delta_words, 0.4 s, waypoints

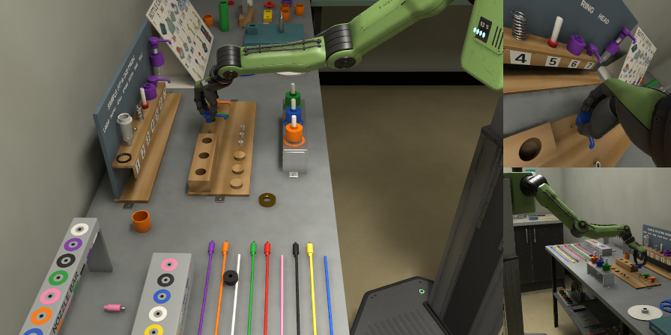R -147 772 1238, 0 100 0, -61 0 79, 23, tips 16 26 124, 25 64 126, 6 65 125, -10 42 56. Base. Camera 857, -2 62 78, 100 3 0

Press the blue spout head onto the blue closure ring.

R right 0 tipaway 0 close 15t502515497i499492498m500493497r500500500 B499500500
